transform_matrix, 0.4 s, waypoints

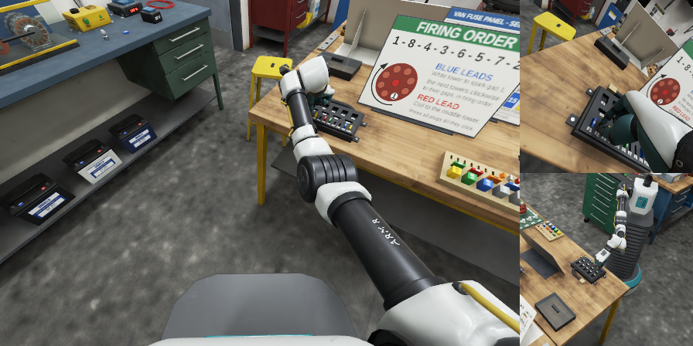R 739 -207 59, 5 -3 -100, 83 -55 5, 0, tips 15 38 124, 16 56 126, 6 44 75, -10 40 66, -21 39 60. Base. Camera 103 -3 531, 59 -1 -81, -1 -100 0
matrix: 0.553 0.832 0.048 0.739 0.833 -0.552 -0.027 -0.207 0.004 0.055 -0.998 0.059; gripper: 0.000; thumb: 0.015 0.038 0.124; index: 0.016 0.056 0.126; middle: 0.006 0.044 0.075; ring: -0.010 0.040 0.066; little: -0.021 0.039 0.060
base: 0.000 0.000 0.000

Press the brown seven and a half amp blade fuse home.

matrix: 0.553 0.832 0.045 0.736 0.833 -0.552 -0.026 -0.207 0.003 0.052 -0.999 0.044; middle: 0.006 0.043 0.074
